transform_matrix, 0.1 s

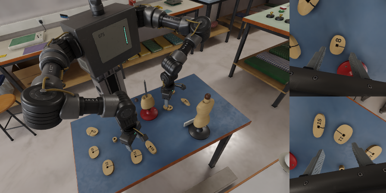R 480 -239 122, 0 0 -100, 34 -94 0, 67. L 402 117 70, -3 -1 -100, 37 -93 0, 58. Base. Camera 834 -407 809, -56 44 -71, 70 71 -11
right matrix: 0.941 0.338 -0.001 0.480 0.338 -0.941 0.005 -0.239 0.001 -0.005 -1.000 0.122; gripper: 0.067
left matrix: 0.930 0.366 -0.026 0.402 0.366 -0.930 -0.007 0.117 -0.026 -0.003 -1.000 0.070; gripper: 0.058
base: 0.000 0.000 0.000

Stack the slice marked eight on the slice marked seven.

right matrix: 0.941 0.338 -0.001 0.480 0.338 -0.941 0.004 -0.239 0.001 -0.004 -1.000 0.122
left matrix: 0.939 0.343 -0.004 0.403 0.343 -0.939 0.001 0.118 -0.004 -0.002 -1.000 0.058
